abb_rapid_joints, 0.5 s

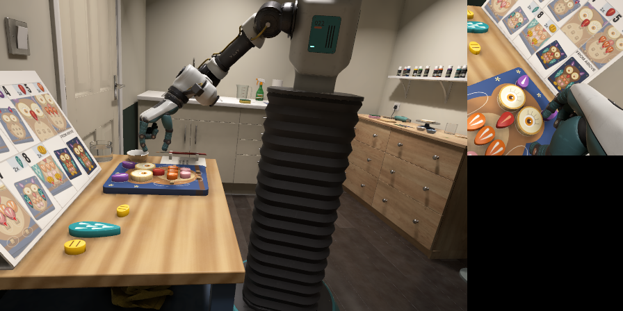R joints -24 46 120 5 -73 77, 343 -440 84, 6 3 -100, 67 -74 2, 25, tips 15 19 124, 15 74 126, 6 43 75, -10 40 66, -21 39 59. Torso joints 454. Base. Camera 1055 -88 305, -95 -16 -28, -20 98 9
MoveAbsJ [-24.5,46.0,120.3,4.8,-72.6,76.5], vmax, fine, tool0;
g_MoveTo 24.7;
Set_thumb [15.0,19.2,124.4];
Set_index [15.2,74.3,125.7];
Set_middle [6.2,43.5,74.5];
Set_ring [-10.0,40.3,65.8];
Set_little [-21.4,38.7,59.2];
Set_torso [454.0];
Set_base [0.0,0.0,0.0];

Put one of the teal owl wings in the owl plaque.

MoveAbsJ [-26.8,63.1,106.7,16.2,-70.5,106.5], vmax, fine, tool0;
g_MoveTo 24.5;
Set_thumb [14.9,19.4,124.4];
Set_index [15.2,74.1,125.8];
Set_middle [6.1,43.5,74.2];
Set_ring [-10.0,40.5,65.8];
Set_little [-21.2,38.6,59.2];
Set_base [0.1,0.1,0.0];
